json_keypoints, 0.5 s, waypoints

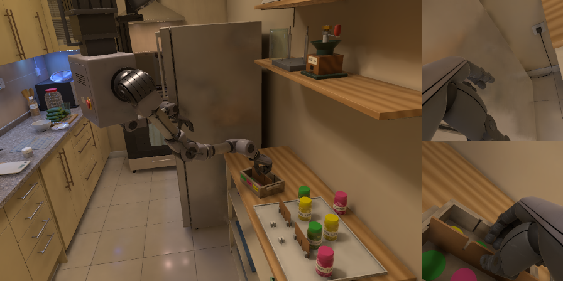R 640 -246 944, 9 9 -99, 97 -21 7, 17, tips 15 31 124, 22 63 125, 5 62 125, -11 40 65, -27 38 59. L 593 425 1005, 0 0 -100, -100 0 0, 96, tips 15 12 123, 26 -105 124, 5 -106 125, -16 -106 122, -40 -102 103. Base. Camera -356 -1192 1699, 54 75 -38, 79 -60 -6
{"right": {"points": [629.0, -256.9, 1062.6, 621.5, -241.7, 942.4, 657.5, -249.6, 944.8], "thumb": [15.1, 30.6, 124.1], "index": [21.9, 62.8, 125.0], "middle": [5.0, 62.2, 124.8], "ring": [-11.3, 40.1, 64.9], "little": [-27.1, 38.0, 58.9]}, "left": {"points": [592.5, 424.8, 1125.2, 534.5, 424.8, 1005.2, 650.5, 424.8, 1005.2], "thumb": [15.0, 12.0, 123.1], "index": [25.9, -105.4, 124.4], "middle": [5.0, -106.2, 125.3], "ring": [-16.1, -106.3, 121.7], "little": [-39.7, -102.0, 103.2]}, "base": [0.0, 0.0, 0.000]}

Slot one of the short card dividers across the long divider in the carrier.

{"right": {"points": [607.4, -299.9, 1094.4, 588.2, -283.0, 973.5, 645.9, -295.7, 977.1], "thumb": [15.1, 19.5, 124.5], "index": [23.0, 74.2, 125.9], "middle": [5.0, 73.6, 125.8], "ring": [-11.4, 40.3, 65.5], "little": [-27.2, 38.1, 59.5]}, "left": {"points": [592.7, 424.7, 1125.0, 534.7, 424.6, 1005.0, 650.7, 424.7, 1005.0]}, "base": [0.2, 0.1, 0.000]}
